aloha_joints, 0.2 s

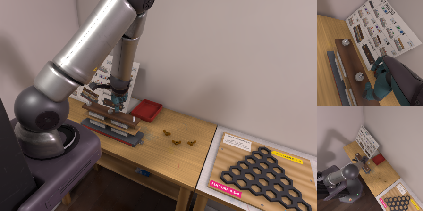R joints 31 44 33 125 -20 -11 -27, 458 72 128, -1 0 -100, 80 59 -1, 23, tips 17 21 107, 16 73 108, 6 43 74, -10 40 65, -22 40 59. Torso joints 800. Base. Camera -204 -398 700, 77 30 -56, 41 -91 8
[0.544, 0.764, 0.582, 2.188, -0.355, -0.190, -0.465, 0.23, 0.017, 0.021, 0.107, 0.016, 0.073, 0.108, 0.006, 0.043, 0.074, -0.010, 0.040, 0.065, -0.022, 0.040, 0.059, 0.800, 0.000, 0.000, 0.000]

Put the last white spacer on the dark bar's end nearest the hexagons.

[0.888, 1.048, 0.943, 2.014, -0.669, 0.229, -0.728, 0.23, 0.017, 0.021, 0.107, 0.016, 0.074, 0.107, 0.006, 0.043, 0.074, -0.010, 0.040, 0.066, -0.022, 0.040, 0.059, 0.800, 0.000, 0.000, 0.000]
